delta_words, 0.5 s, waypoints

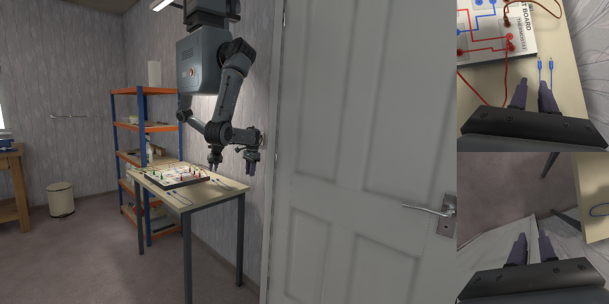R 126 366 1210, -5 100 0, -51 -3 86, 25. L -99 438 1531, -16 88 44, 94 0 34, 25. Base. Camera 1355, 0 20 98, 100 -2 0

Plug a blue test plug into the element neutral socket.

R away 1 tipaway 0 L right 15 down 34 away 7 tipaway 11 cw 4 tipleft 4 B500500500
